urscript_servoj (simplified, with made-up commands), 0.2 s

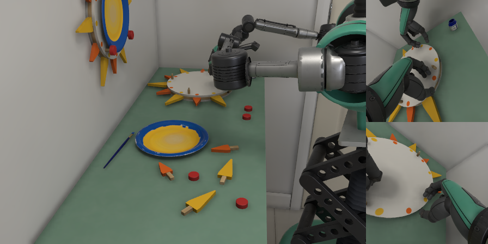R joints 54 57 -38 96 56 -66 17, 608 -310 51, 0 -1 -100, 99 16 0, 34, tips 15 22 124, 24 71 125, 6 71 126, -10 40 66, -22 39 60. L joints 93 10 -91 83 68 -52 26, 530 -156 51, 0 0 -100, -60 80 0, 34, tips 15 -22 124, 24 -71 126, 6 -71 125, -10 -40 66, -22 -39 60. Torso joints 192. Base. Camera 18 1131 603, 42 -78 -46, -89 -46 -3
right: servoj([0.9464, 0.9863, -0.6683, 1.6670, 0.9746, -1.1532, 0.3052])
right: rq_move(165)
right: set_thumb([0.015, 0.022, 0.124])
right: set_index([0.024, 0.071, 0.125])
right: set_middle([0.006, 0.071, 0.126])
right: set_ring([-0.010, 0.040, 0.066])
right: set_little([-0.022, 0.039, 0.060])
left: servoj([1.6306, 0.1713, -1.5851, 1.4406, 1.1824, -0.9150, 0.4494])
left: rq_move(165)
left: set_thumb([0.015, -0.022, 0.124])
left: set_index([0.024, -0.071, 0.126])
left: set_middle([0.006, -0.071, 0.125])
left: set_ring([-0.010, -0.040, 0.066])
left: set_little([-0.022, -0.039, 0.060])
set_torso([0.192])
set_base([0.000, 0.000, 0.0000])

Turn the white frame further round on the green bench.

right: servoj([0.9924, 0.9735, -0.6616, 1.6669, 0.9789, -1.2121, 0.3168])
right: rq_move(157)
right: set_thumb([0.015, 0.019, 0.124])
right: set_index([0.024, 0.075, 0.125])
right: set_middle([0.006, 0.075, 0.125])
right: set_little([-0.021, 0.039, 0.059])
left: servoj([1.6605, 0.1799, -1.5578, 1.4599, 1.1983, -0.9565, 0.4662])
left: rq_move(158)
left: set_thumb([0.015, -0.020, 0.124])
left: set_index([0.024, -0.074, 0.126])
left: set_middle([0.006, -0.074, 0.125])
left: set_little([-0.021, -0.039, 0.060])
set_base([0.000, 0.000, 0.0005])
